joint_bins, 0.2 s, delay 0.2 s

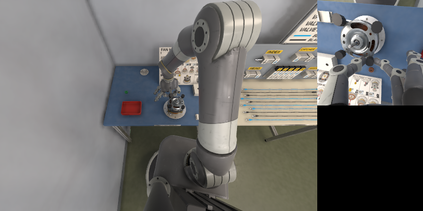R joints -23 31 6 116 -29 41 -73, 490 192 134, 3 -13 -99, -26 96 -13, 18, tips 0 -23 176, 30 106 171, 0 19 178, -30 108 170. Torso joints 873. Base. Camera 3 171 873, 46 10 -88, 21 -98 0

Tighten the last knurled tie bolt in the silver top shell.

126 130 122 124 140 135 157 6 128 128 128 128 127 129 128 128 128 128 126 128 128 128 128 128
